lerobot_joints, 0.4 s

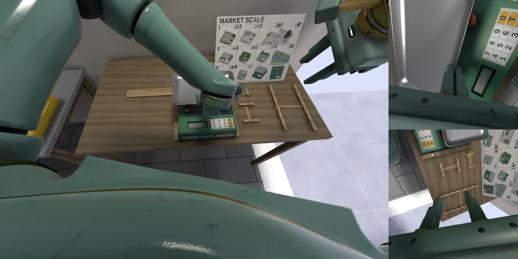R joints 127 54 -101 125 -116 100 -65, 436 -210 354, 34 3 -94, 91 26 34, 44. L joints 111 3 -123 111 -139 85 14, 448 23 153, 49 13 -86, -84 -20 -51, 2. Torso joints 351. Base. Camera 123 11 566, 44 8 -90, 19 -98 0
{"right_j1.pos": 127.4, "right_j2.pos": 53.6, "right_j3.pos": -101.3, "right_j4.pos": 125.1, "right_j5.pos": -116.1, "right_j6.pos": 99.7, "right_j7.pos": -65.1, "right_grip.pos": 40, "left_j1.pos": 111.5, "left_j2.pos": 3.3, "left_j3.pos": -123.2, "left_j4.pos": 110.9, "left_j5.pos": -139.1, "left_j6.pos": 85.3, "left_j7.pos": 13.9, "left_grip.pos": 2, "t1.pos": 350.5, "forward.pos": 0.0, "left.pos": 0.0, "turn_left.pos": 0.0}

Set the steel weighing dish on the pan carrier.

{"right_j1.pos": 127.4, "right_j2.pos": 53.7, "right_j3.pos": -101.3, "right_j4.pos": 125.2, "right_j5.pos": -116.1, "right_j6.pos": 99.7, "right_j7.pos": -65.1, "right_grip.pos": 40, "left_j1.pos": 109.4, "left_j2.pos": 0.5, "left_j3.pos": -123.7, "left_j4.pos": 108.7, "left_j5.pos": -140.7, "left_j6.pos": 85.5, "left_j7.pos": 15.5, "left_grip.pos": 0, "t1.pos": 350.6, "forward.pos": 0.0, "left.pos": 0.0, "turn_left.pos": 0.0}
